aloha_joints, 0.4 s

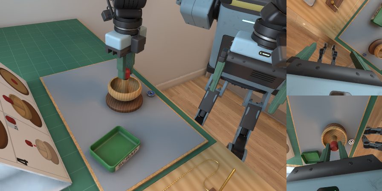R joints -25 127 57 105 109 -81 -42, 501 -308 115, 0 0 -100, -100 6 0, 25. L joints 136 9 -87 82 -75 97 -106, 502 -10 176, 0 0 -100, 0 -100 0, 110. Torso joints 366. Base. Camera 908 -41 426, -70 -35 -63, -51 86 9
[2.373, 0.157, -1.524, 1.431, -1.309, 1.696, -1.844, 1.00, -0.440, 2.219, 1.002, 1.826, 1.897, -1.421, -0.737, 0.23, 0.366, 0.000, 0.000, 0.000]

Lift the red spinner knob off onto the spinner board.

[2.373, 0.156, -1.525, 1.429, -1.309, 1.695, -1.844, 1.00, -0.491, 2.197, 1.071, 1.829, 1.864, -1.455, -1.589, 0.00, 0.366, 0.000, 0.000, 0.000]
